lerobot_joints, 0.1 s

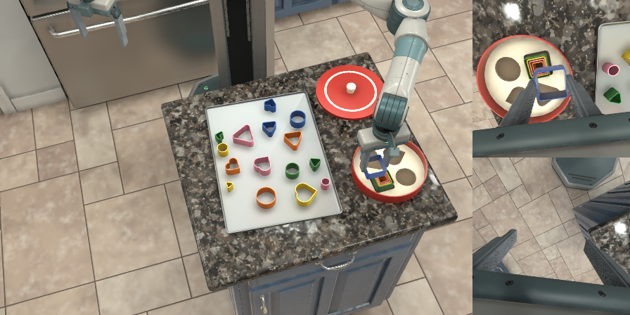R joints 103 50 -83 126 107 -98 77, 469 -229 235, 0 0 -100, 0 100 0, 128. L joints 80 71 -78 74 -93 91 34, 581 651 86, 0 -1 -100, 53 -85 1, 56. Torso joints 763. Base. Camera 1483 633 1481, -49 -22 -84, -33 94 -6
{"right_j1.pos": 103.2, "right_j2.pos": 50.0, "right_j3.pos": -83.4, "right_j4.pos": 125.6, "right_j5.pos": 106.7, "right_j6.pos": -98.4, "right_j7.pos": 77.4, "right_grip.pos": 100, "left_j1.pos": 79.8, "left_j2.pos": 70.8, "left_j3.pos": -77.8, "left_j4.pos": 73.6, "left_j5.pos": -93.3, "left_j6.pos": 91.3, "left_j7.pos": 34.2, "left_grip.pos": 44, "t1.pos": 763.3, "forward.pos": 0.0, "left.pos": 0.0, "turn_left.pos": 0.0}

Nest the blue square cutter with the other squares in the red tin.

{"right_j1.pos": 103.2, "right_j2.pos": 50.1, "right_j3.pos": -83.4, "right_j4.pos": 125.6, "right_j5.pos": 106.7, "right_j6.pos": -98.4, "right_j7.pos": 77.3, "right_grip.pos": 100, "left_j1.pos": 79.2, "left_j2.pos": 69.7, "left_j3.pos": -77.7, "left_j4.pos": 66.7, "left_j5.pos": -94.3, "left_j6.pos": 90.1, "left_j7.pos": 31.3, "left_grip.pos": 40, "t1.pos": 763.3, "forward.pos": 0.0, "left.pos": 0.0, "turn_left.pos": 0.0}
